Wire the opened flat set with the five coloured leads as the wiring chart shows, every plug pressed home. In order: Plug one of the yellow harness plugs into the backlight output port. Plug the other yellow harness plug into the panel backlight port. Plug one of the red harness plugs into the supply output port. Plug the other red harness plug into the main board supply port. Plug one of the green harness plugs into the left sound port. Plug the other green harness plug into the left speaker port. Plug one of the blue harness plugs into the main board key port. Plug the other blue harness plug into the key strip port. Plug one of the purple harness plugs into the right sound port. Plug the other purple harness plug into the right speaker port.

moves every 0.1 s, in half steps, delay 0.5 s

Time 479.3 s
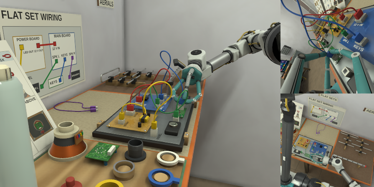C516 R537559435466534412503594535010t500493700i518507700m493505700e641517537

R502508500t500513495i477505494m509500496
R502510500t500517494i475503493m511502497
R502510500
hold
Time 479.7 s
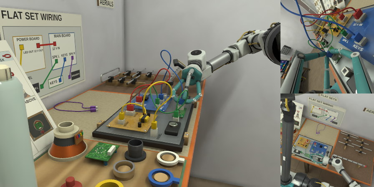C516 R537560435466534412503594535012t500490701i518505700m492502700e641517537

Rt500503500i493502498m504500500
Rt500505500i490503497m505500500
Rt500507500i486503496m508500499
Rt500510498i482504495m510501498
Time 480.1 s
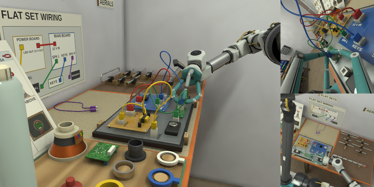C516 R537560435466534412503594535010t500491700i517507701m492502699e641517537

Rt500513496i479504494m511501496
Rt500514494i477504493m512502495
hold
hold
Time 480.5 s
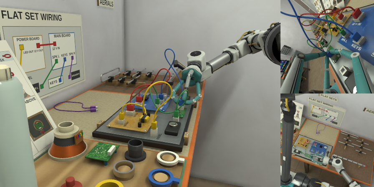C516 R537561435466534412503594535012t500491701i518507700m492503701e641517537

hold
R502510499
R502512499
R504514499
